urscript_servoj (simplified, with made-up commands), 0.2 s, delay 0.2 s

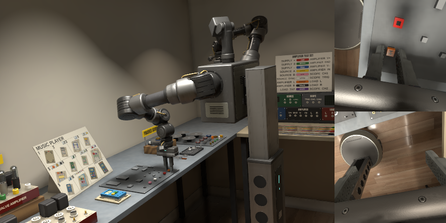R joints 9 135 5 128 -69 43 135, 305 -465 436, 0 0 -100, 0 -100 0, 110. L joints 79 19 -115 119 -70 -23 100, 364 149 20, 0 0 -100, 100 4 0, 21. Torso joints 789. Base. Camera -643 1602 623, 55 -82 -16, -83 -55 -9
right: servoj([0.1580, 2.3602, 0.0899, 2.2393, -1.2011, 0.7561, 2.3593])
right: rq_move(0)
left: servoj([1.3803, 0.3376, -2.0026, 2.0843, -1.2194, -0.3952, 1.7535])
left: rq_move(206)
set_torso([0.789])
set_base([0.000, 0.000, 0.0000])

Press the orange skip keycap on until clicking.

left: servoj([1.3807, 0.3356, -2.0022, 2.0851, -1.2205, -0.3948, 1.7563])
left: rq_move(236)
set_base([0.000, 0.000, 0.0001])
